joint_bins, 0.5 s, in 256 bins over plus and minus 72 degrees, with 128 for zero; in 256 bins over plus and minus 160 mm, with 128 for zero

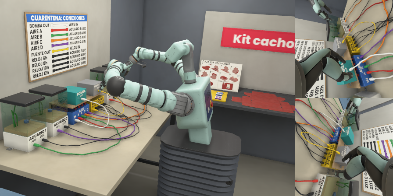R joints 106 82 -70 104 111 -67 1, 594 -229 1070, 41 -23 -88, 50 87 0, 21, tips 13 16 104, 13 63 105, 5 37 63. L joints 110 64 -74 108 93 -68 21, 591 89 1047, 49 23 -84, -43 90 -1, 21, tips 13 -16 104, 13 -64 105, 6 -36 62. Torso joints 162. Base. Camera -149 1464 1501, 29 -91 -30, -94 -33 7

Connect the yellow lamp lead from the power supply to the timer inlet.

129 145 128 142 128 123 144 80 128 128 128 128 129 128 128 128 128 123 161 131 144 140 126 129 78 128 128 128 128 128 128 128 128 128 128 128 128 128
